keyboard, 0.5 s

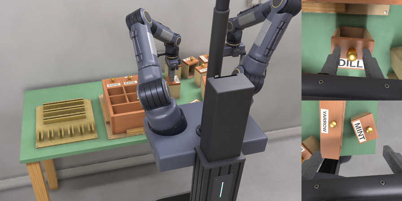R 391 903 1510, 0 100 0, 96 0 27, 110. L 111 1031 1616, 0 100 0, -19 0 98, 40. Base. Camera 1147, 0 59 81, 100 0 0

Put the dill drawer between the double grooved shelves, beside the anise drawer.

L> f1 x40
